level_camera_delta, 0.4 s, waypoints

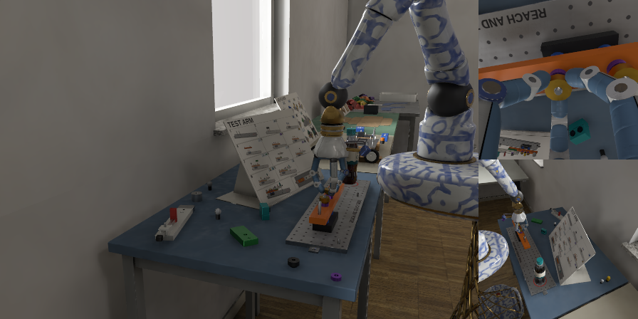R 242 340 1051, 0 100 0, -89 0 -46, 20, tips 0 -17 146, 16 7 147, -16 11 147. Base. Camera 445, 0 24 97, 100 2 0

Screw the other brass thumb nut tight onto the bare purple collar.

R500499502501609500486t500512495i481494490m519487489 B500500500
